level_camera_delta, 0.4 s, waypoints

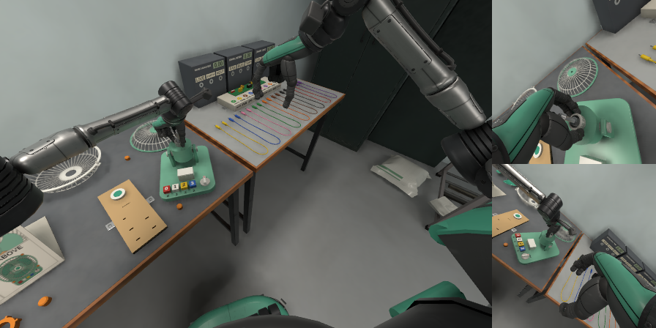R 71 202 422, 0 100 1, -80 0 60, 62, tips 15 8 125, 24 85 126, 7 86 126, -10 40 66, -21 39 59. L -223 398 485, 2 100 1, 73 -1 -68, 24, tips 15 -27 124, 25 -65 125, 6 -65 125, -10 -43 55, -22 -42 51. Base. Camera 530, 2 72 69, 100 -3 0

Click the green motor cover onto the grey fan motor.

R499500499500500500499t500500500i500501500m500500500r500500500l499501499 L498498500499500502487t501492498i498505499m500502499r500500500l501501501 B500500500
